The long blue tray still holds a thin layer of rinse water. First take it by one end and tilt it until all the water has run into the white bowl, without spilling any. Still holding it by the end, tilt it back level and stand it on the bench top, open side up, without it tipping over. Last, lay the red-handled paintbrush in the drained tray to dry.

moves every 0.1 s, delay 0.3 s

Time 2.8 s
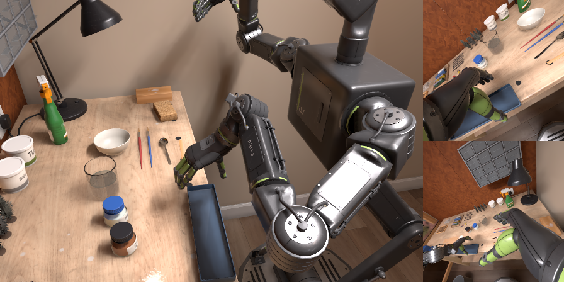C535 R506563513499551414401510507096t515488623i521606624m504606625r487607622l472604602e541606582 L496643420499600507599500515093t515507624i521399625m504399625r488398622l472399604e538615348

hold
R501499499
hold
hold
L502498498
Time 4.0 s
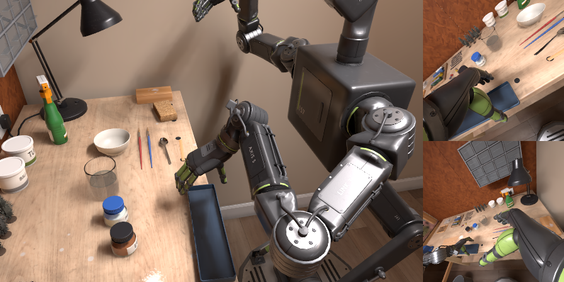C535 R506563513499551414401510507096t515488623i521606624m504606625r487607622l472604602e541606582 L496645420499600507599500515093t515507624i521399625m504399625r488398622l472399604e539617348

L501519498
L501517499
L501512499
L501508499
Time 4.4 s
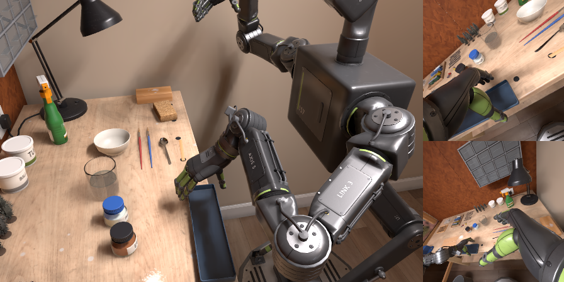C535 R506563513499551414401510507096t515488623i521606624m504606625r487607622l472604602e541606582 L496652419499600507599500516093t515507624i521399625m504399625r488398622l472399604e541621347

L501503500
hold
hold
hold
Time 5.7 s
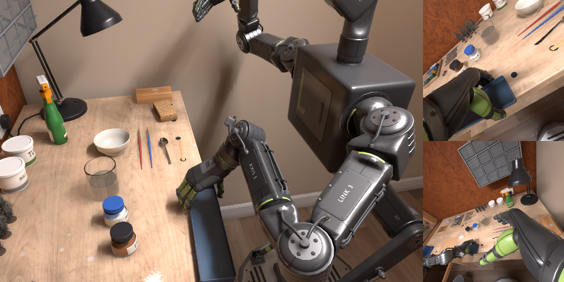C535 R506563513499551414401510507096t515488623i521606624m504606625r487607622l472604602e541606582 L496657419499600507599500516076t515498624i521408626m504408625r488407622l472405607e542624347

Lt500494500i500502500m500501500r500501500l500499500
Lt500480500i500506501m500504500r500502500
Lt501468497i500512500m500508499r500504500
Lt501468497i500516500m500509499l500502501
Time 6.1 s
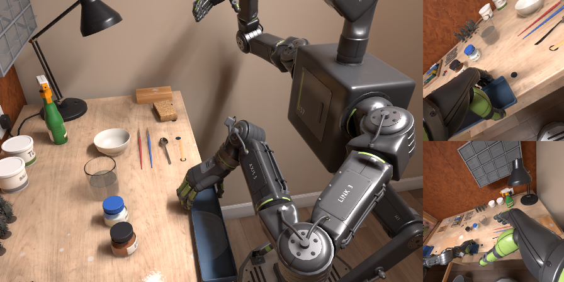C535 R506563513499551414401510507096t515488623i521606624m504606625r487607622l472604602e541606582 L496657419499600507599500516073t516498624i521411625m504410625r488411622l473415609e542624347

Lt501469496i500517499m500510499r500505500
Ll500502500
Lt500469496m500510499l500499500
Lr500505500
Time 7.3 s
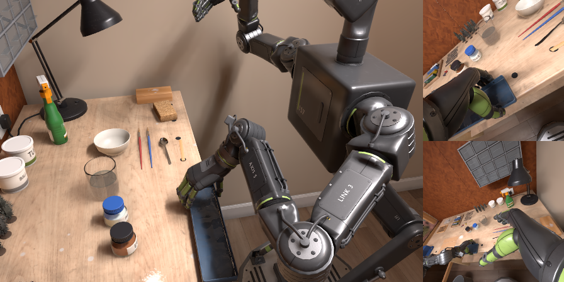C535 R506563513499551414401510507096t515488623i521606624m504606625r487607622l472604602e541606582 L496656419499600507599500516069t516495625i521410625m504410625r487410621l473412609e542623347

L501489499t499469496l500501500
L501493498
hold
L501498499
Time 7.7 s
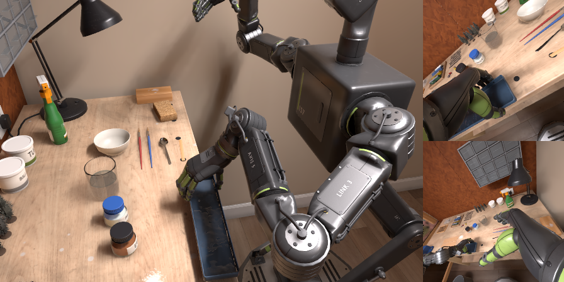C535 R506563513499551414401510506096t515488623i521606624m504606625r487607622l472604602e541606582 L496649420499600506599500516069t516495625i521410625m504410625r488410621l473413609e540619348

hold
hold
hold
L501499499499500500500
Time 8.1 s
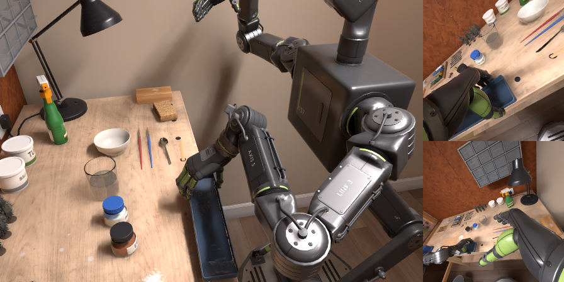C535 R506563513499551414401510507096t515488623i521606624m504606625r487607622l472604602e541606582 L496648419499600506599500516069t515495625i521410625m504410625r488410621l473414609e539618348

hold
hold
hold
hold
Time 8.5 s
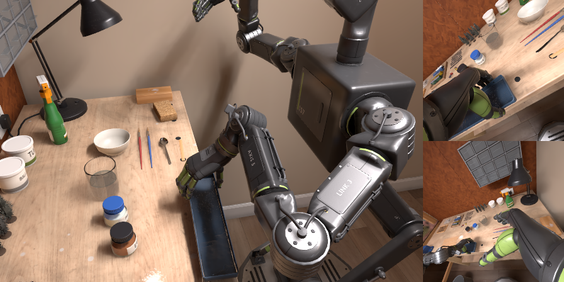C535 R506563513499551414401510507096t515488623i521606624m504606625r487607622l472604602e541606582 L496648419499600505599500516069t515495625i521410625m504410625r488410621l473414609e539618348

hold
hold
hold
hold
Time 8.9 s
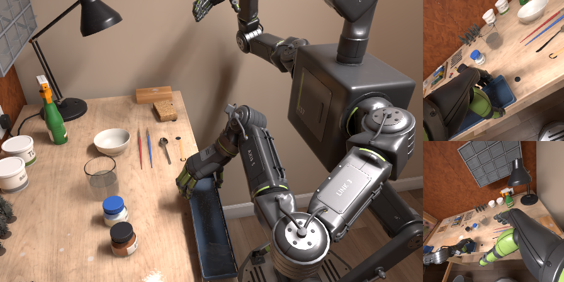C535 R506563513499551414401510507096t515488623i521606624m504606625r487607622l472604602e541606582 L496648419499600505599500516069t515495625i521410625m504410625r488410621l473414609e539618348

hold
hold
hold
hold
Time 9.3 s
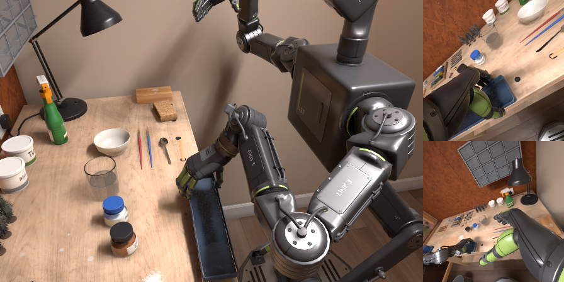C535 R506563513499551414401510507096t515488623i521606624m504606625r487607622l472604602e541606582 L496648419499600505599500516069t515495625i521410625m504410625r488410621l473414609e539618348

L501497499
L501494499
L501489499499500500500
L501484500498500500500
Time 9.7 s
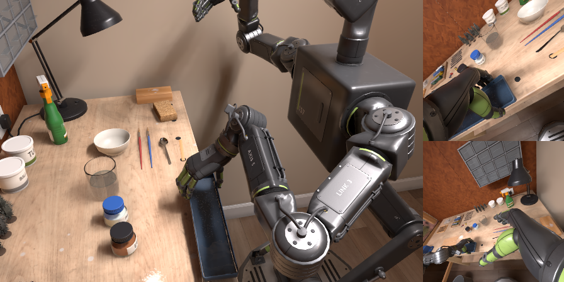C535 R506563513499551414401510507096t515488623i521606624m504606625r487607622l472604602e541606582 L496648419499600505599500516069t515495625i521410625m504410625r488410621l473414609e539618348

L500479500497500500500
L500474500497501499500e491476502
L501470501497502499500e491464503
L500466505496503499500e490458504
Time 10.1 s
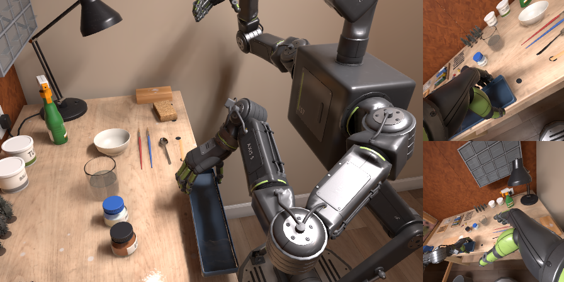C535 R506563513499551414401510507096t515488623i521606624m504606625r487607622l472604602e541606582 L496643419499600504599500516069t515495625i521410625m504410625r488410621l473414609e538616349

L499470514497508500500e488467510
L498477523498513500500e488481514
L497488528499516500500e488492515
L496495529500517500500e489498515
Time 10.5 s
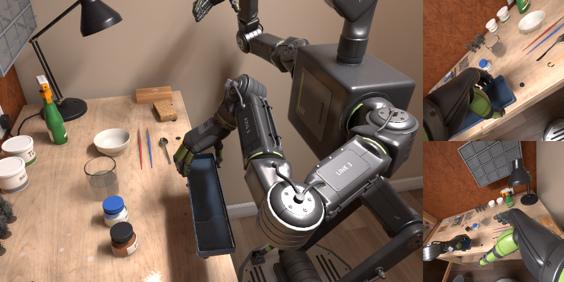C535 R506563513499551414401509507096t515488623i521606624m504606625r487607622l472604602e541606582 L495629423500600499600500510069t515495625i521410625m504410625r488410621l473414609e533599352

L496498529500517501500e489501516
L497498529500516501500e490501514
L497499530501516500500
L497499530501517500500
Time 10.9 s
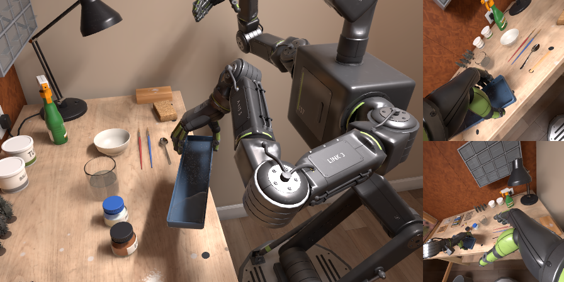C535 R506563513499551414401510507096t515488623i521606624m504606625r487607622l472604602e541606582 L494626434500600498599500488069t515495625i521410625m504410625r488410621l473414609e529597357

L497498529501517501500
L497498528501516501500
L497498529501516501500
L497498530500516501500
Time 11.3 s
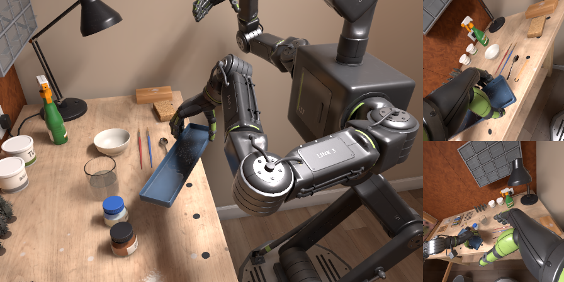C535 R506563513499551414401510506096t515488623i521606624m504606625r487607622l472604602e541606582 L492626448499600498593500463069t515495625i521410625m504410625r488410621l473414609e524598364

L497498529500516501500
L497498529501517500500
L496498529501517500500
L497499529501516501500
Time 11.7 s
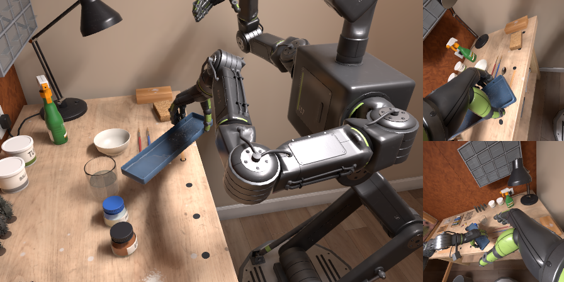C535 R506563513499551414401510507096t515488623i521606624m504606625r487607622l472604602e541606582 L490625461499600499581501441069t515495625i521410625m504410625r488410621l473414609e520599372

L497500529501516501500e494501523
L497501529501516501500e495500522
L497504529501516501500
L497506529501516501500e496500525
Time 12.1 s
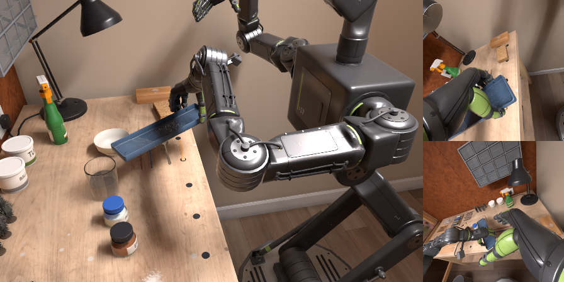C535 R506563513499551414401510507096t515488623i521606624m504606625r487607622l472604602e541606582 L488626475499600500563501422069t515495625i521410625m504410625r488410621l473414609e517601382

L497508526501515501500e497495522
L497509523501514501500e498494520
L498510520501511501500t501469496i499517500m501510499r499505500l500501500e498495518
L499509517500509501500e500493517
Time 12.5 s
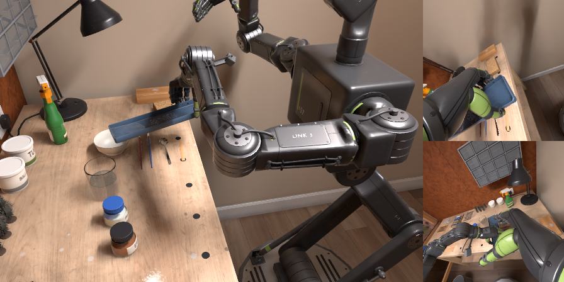C535 R506563513499551414401510507096t515488623i521606624m504606625r487607622l472604602e541606582 L486629489499600501539502408069t515495625i521410625m504410625r488410621l473414609e515600395

L499507513500508501500e500495515
L499504510501506501500e501498510
L500503506501504501500e500498508
L501501504e501496504
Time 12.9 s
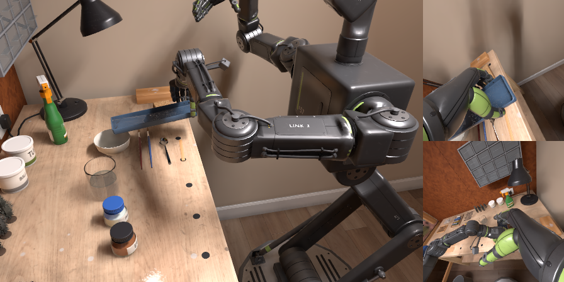C535 R506563513499551414401510507096t515488623i521606624m504606625r487607622l472604602e541606582 L485633497499600502525502403069t516494625i520410625m504410625r487410622l473415609e515598401

Le500496504
L501499499500500501500
hold
hold
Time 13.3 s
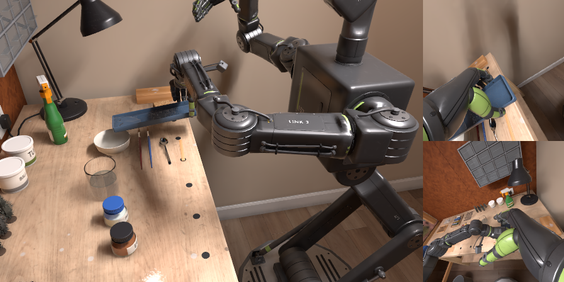C535 R506563513499551414401510507096t515488623i521606624m504606625r487607622l472604602e541606582 L484635500499600502520503402069t516494625i520410625m504410625r487410622l473415609e515597404

hold
hold
Lt498469496i500518500r501505500
hold
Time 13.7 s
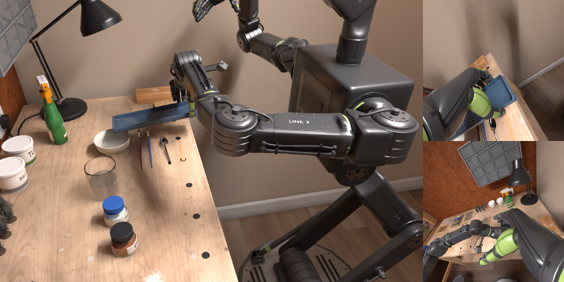C535 R506563513499551414401510507096t515488623i521606624m504606625r487607622l472604602e542606582 L484635500498600503520503402069t516494625i520410625m504410625r487411622l473415609e515597404

hold
hold
hold
hold
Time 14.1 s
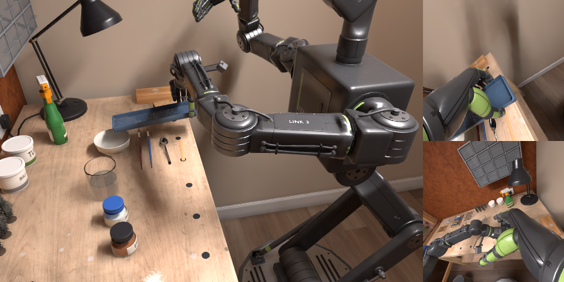C535 R506563513499551414401510507096t515488623i521606624m504606625r487607622l472604602e542606582 L484635500498600503520503402069t515494625i521410626m504410625r487410622l473415609e515597404

hold
hold
hold
hold
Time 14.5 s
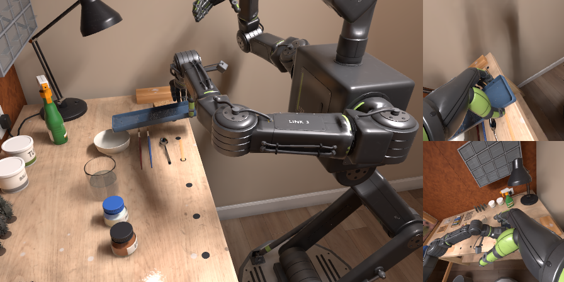C535 R506563513499551414401510507096t515488623i521606624m504606625r487607622l472604602e542606582 L484635500498600503520503402069t515494625i521410626m505410625r487410622l473415609e515597404

hold
hold
L500495501501499500500
L499492502502499500500e501492501
